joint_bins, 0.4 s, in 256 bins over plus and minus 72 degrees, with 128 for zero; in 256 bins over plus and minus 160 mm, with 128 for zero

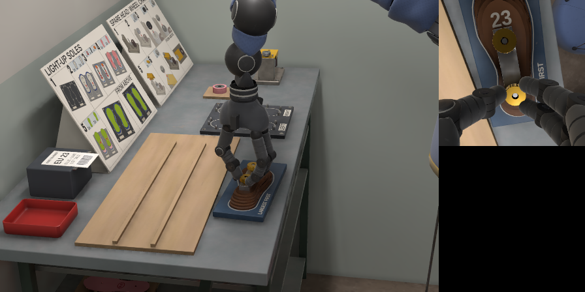R joints 121 34 -118 127 -68 14 38, 606 -135 76, 0 0 -100, -78 62 0, 15, tips 0 -18 177, 15 18 178, -15 20 178. Torso joints 596. Camera 870 1295 789, -13 -90 -41, -99 16 -3

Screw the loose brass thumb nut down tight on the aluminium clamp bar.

125 129 132 128 125 127 200 0 128 128 128 128 128 128 128 128 128 129
